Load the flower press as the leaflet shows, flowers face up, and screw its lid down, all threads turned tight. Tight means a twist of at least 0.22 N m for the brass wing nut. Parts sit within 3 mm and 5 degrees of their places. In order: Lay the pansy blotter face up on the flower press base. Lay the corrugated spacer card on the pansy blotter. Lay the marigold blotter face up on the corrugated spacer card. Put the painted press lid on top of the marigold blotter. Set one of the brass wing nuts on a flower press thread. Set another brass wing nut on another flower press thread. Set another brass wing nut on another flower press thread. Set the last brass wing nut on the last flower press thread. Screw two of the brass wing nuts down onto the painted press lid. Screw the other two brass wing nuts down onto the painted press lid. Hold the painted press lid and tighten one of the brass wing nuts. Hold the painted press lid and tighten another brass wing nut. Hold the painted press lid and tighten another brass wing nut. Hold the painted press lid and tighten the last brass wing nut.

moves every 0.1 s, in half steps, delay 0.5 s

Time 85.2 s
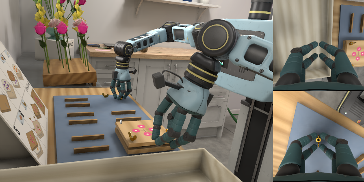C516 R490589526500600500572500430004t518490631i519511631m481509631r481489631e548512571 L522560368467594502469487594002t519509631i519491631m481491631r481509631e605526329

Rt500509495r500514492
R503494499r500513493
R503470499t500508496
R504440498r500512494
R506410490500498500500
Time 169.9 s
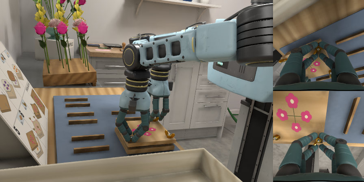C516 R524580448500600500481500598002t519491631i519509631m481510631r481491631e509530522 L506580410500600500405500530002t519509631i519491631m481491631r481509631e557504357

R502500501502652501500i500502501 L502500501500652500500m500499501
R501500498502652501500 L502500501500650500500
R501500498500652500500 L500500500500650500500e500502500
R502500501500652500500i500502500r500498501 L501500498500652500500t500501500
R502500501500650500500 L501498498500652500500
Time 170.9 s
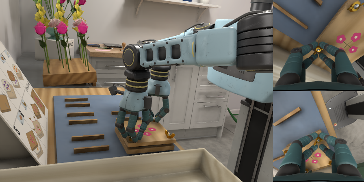C516 R524580448500600500595500468003t519491631i519510631m481510631r481490631e512537522 L506580410500600500573500568002t518510631i519491631m481491631r481509631e557507356

R500492500500386500500i500499500r500501500 L502492501500384500500
R500496500500362500500 L503496499500360500500
R502498501500352500500 L503498499500352500500e502488501
R502498501500350500500 L503498499500350500500
R502500501500348500500 L503500499500350500500
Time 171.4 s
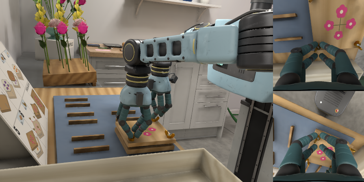C516 R524576448500600500575500434004t519491631i519511631m481510631r481489631e511536522 L506576410500600500594500535003t518510631i519491631m481491632r481509631e557506356

R502500501500348500500 L502498501500350500500
R502500501500348500500 L502500501500350500500
R503498499500350500500 L502500501500348500500
R503498499499350502500 L503500499499348502500
R503500499499350502500 L503498499499348502500e500484504
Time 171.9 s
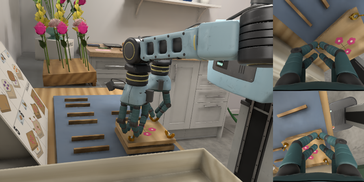C516 R524575448500600500596500527003t519491631i519510631m481510631r481490632e509531522 L506576410500600500522500598002t518509631i519491631m481491632r481509631e557504356

R502500501500348500500 L503498499500350500500
R502498501500348500500 L502498501500350500500
R502498501500348500500 L502500501500350500500
R502502501498354499500 L502502501500354500500
R502516501500380500500 L503516499500378500500
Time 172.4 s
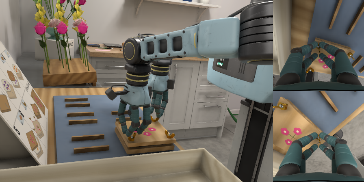C516 R524576448500600500525500597003t519491631i519510631m481510631r481490632e509528522 L506576410500600500427500568002t518509631i519491631m481491632r481509631e558502356

R502530501500418500500 L503528499500418500500
R503528499500492500500 L502528501500492500500
R503518499500564500500e502508501 L502516501500564500500e496510502
R503506499500616500500 L503506499500614500500e497510501
R502502501500640500500 L503502499500638500500t500501500
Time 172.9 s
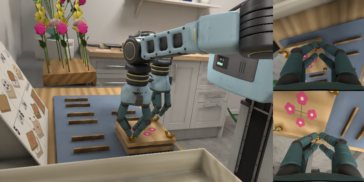C516 R524576448500600500432500573003t519491631i519510631m481510631r481490632e508526522 L506576410500600500403499475002t518509631i519491631m481491632r481509631e557500357

R502500501500648500500 L502502501500648500500m500500499
R502500501500650500500 L502500501500650500500
R503500499500650500500 L502500501500652500500
R503500499502650501500r500499500 L502500501500652500500t500502501
R503500499502652501500i500501500r500499499 L502500501500652500500e501504498
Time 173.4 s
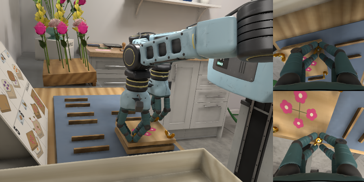C516 R524580448500600500461500592003t519491631i519510631m481510631r481491631e509528522 L506580410500600500400500510001t518508631i519491631m481491631r481509631e557502357

R502500501500644500500 L501500498502644501500
R502500501500606500500 L503500499502604501500
L503498499500560500500m500500501
hold
Rr500500501
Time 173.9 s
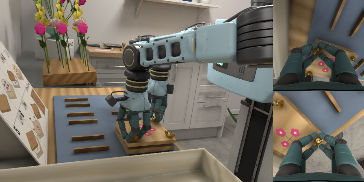C516 R524580448500600500551500586002t519491631i519509631m481510631r481490631e510531522 L506580410500600500449500586001t519509631i519491631m481491631r481509631e557505357

Ri500502501 L502500501t500501500
hold
hold
hold
R503500499500548500500 L502500501500546500500
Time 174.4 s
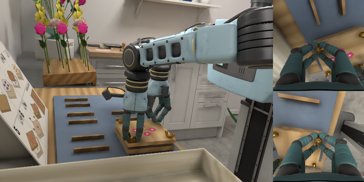C516 R524580448501600500589499545002t519491631i519509631m481510631r481490630e510533522 L506580410500600500503500600002t519510631i519491631m481491631r481509631e557505356

R503500499500594500500 L502500501500592500500
R503500499500630500500 L502500501502630501500
R502500501500644500500 L502498501502644501500
R503500499502648501500 L502498501500648500500
R502496501502646501500 L502496501500646500500t499500500e499500502
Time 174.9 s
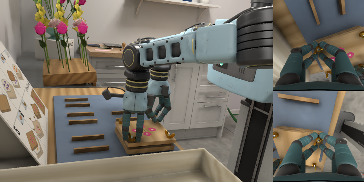C516 R524580448501600500591500540003t519491631i519510631m481510631r481490631e510534522 L506580410500600500508500600002t519510631i519491631m481491631r481509631e557505356

R502484501500620500500 L502484501500622500500
R502470501500582500500 L502470501500582500500
R503470499500506500500e488474500 L502470501500508500500m500500499
R503482499500436500500e484458499 L502480501500436500500
R500492500500386500500i500499500e486458503 L503492499500384500500t501499500
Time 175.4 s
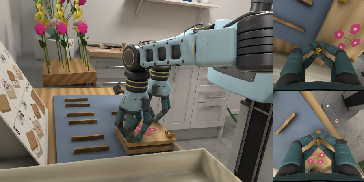C516 R524580448500600500586500450003t519491631i519510631m481510631r481490631e512538522 L506580410500600500585500552003t519510631i519491631m481491631r481509631e557507356

R500496500500362500500e490468501 L501496498500360500500
R502498501500354500500 L503498499500352500500
R502498501500350500500 L502498501500350500500m500500501
R502498501500350500500 L502500501500350500500
R503500499500348500500 L502500501500350500500
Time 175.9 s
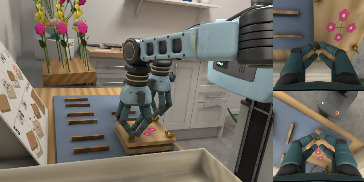C516 R524576448500600500580500441004t519491631i519511632m481510631r481490631e511536521 L506576410500600500591500542003t518510631i519491631m481491631r481509631e557505356

R503500499500348500500 L503500499500350500500
R502500501500348500500 L503498499500348500500e500486504
R502498501500350500500 L503498499500348500500
R502498501500350500500 L502498501500348500500
R502498501500348500500 L503500502500350500500
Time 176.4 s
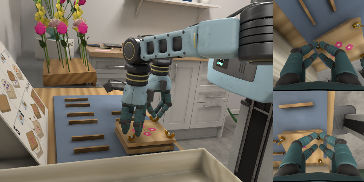C516 R524576448500600500589500546003t519491631i519510631m481510631r481490631e509530522 L506576410500600501502499600002t519509631i519491631m481491631r481509631e557503356

R502500501498348499500 L502498501498350499500
R503500499498348499500 L503498499498348499500
R503502499498354499500 L503502499500354500500e496486509
R503516499500380500500 L503516499500378500500
R502528501500418500500 L502530501500418500500
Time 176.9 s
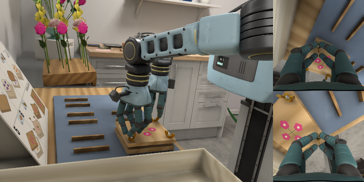C516 R524576448500600501505499600003t519491631i519510631m481510631r481490631e508527522 L506576410500600501414499552002t519509631i519491631m481491631r481509631e557501357

R500528500499492502500 L502528501500492500500
R502518501499564502500 L502518501500564500500
R502506501500616500500 L503506499500616500500
R503500499500640500500e503512499 L503502499500640500500
R503502499500648500500 L500500500500648500500
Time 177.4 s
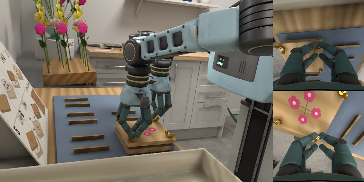C516 R524578448500600501424500565003t519491631i519510631m481510631r481490631e508526522 L506578410500600500406500465002t519509631i519491631m481491631r481509631e557499358

R503500499500650500500 L500500500500650500500t499502501m500499500
R502500501500650500500 L502500501500650500500
R502500501500650500500 L502500501502650501500e503506495
R502500501500652500500 L502500501502652501500m500500499
R503500499500652500500i500501500 L503500499502652501500t500502500
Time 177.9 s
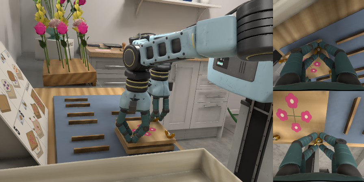C516 R524580448500600500481500598003t519491631i519509631m481510631r481491631e509529522 L506580410500600500405500530001t519508631i519491631m481491631r481509631e557502357

R503500499502652501500 L503500499500652500500
R503500499502652501500 L503500499500652500500
R503500499500652500500i500501500r500499500 L502498501500652500500
R502500501500652500500e507516497 L502498501500652500500
R502500501500650500500 L502498501500650500500
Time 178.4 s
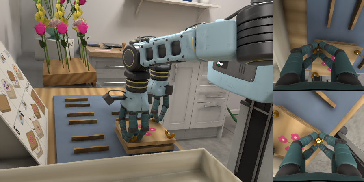C516 R524580448500600500575500566002t519491631i519509631m481510631r481490631e510533523 L506580410500600500478500598002t518509631i519491631m481491631r481509631e557504357

R502496501500646500500 L502496501502646501500m500500501
R502484501500620500500 L502482501502620501500e500496500
R503470499500582500500 L502470501500582500500
R503470499500508500500i500501500 L502470501500508500500
R503480499500436500500e486462500 L502480501500436500500
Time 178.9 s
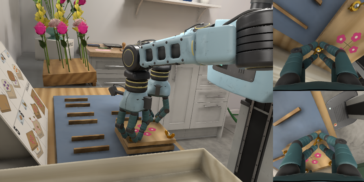C516 R524580448500600500595500468002t519491631i519509631m481510631r481490631e511536522 L506580410501600500573500568003t519510631i519491631m481491630r481509631e557506356

R500492500500386500500e484454502 L503492499500386500500t500499500
R500498500500362500500e488462504 L503496499500362500500
R500498500500354500500i500499500 L503498499500352500500
R502498501500350500500r500501500 L502500501500350500500
R502498501500348500500 L502500501500350500500e500486504
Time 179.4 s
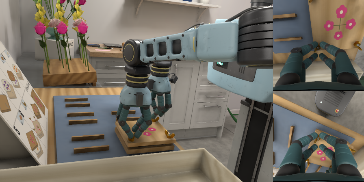C516 R525576448500600500575500434003t519491631i519510631m481510631r481490631e511536521 L506576410500600500594499535003t518510631i519491631m481491631r481509631e557504356

R502500501500348500500 L502500501500350500500
R502500501500348500500 L503498499500348500500
R502500501500350500500 L503498499500348500500
R503498499500350500500 L503498499500348500500
R503498499500350500500 L502498501500348500500
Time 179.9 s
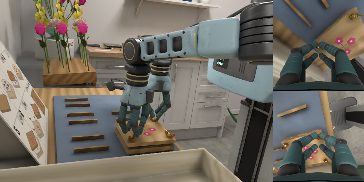C516 R524576448500600500596500527003t519491631i519510631m481510631r481490631e509530522 L506576410500600501522499597002t518509631i519491631m481491631r481509631e557503356

R503498499500348500500 L502500501500348500500e496486509
R502500501500348500500 L502500501500350500500
R502500501498348499500 L503498499500350500500
R502502501498354499500 L503502499498354499500
R502516501500380500500 L503516499500378500500
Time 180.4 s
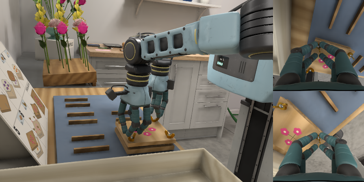C516 R524576448500600501525499597003t519491631i519509631m481510631r481491631e508527522 L506576410499600501427499568002t518509631i519491631m481491631r481509631e557500357

R502528501499418502500 L502530501500418500500
R503528499500490500500 L502528501500492500500
R503516499500558500500 L502516501500562500500
R503506499500606500500 L503506499500610500500e498510499
R502502501500630500500r500499500 L503502499500634500500
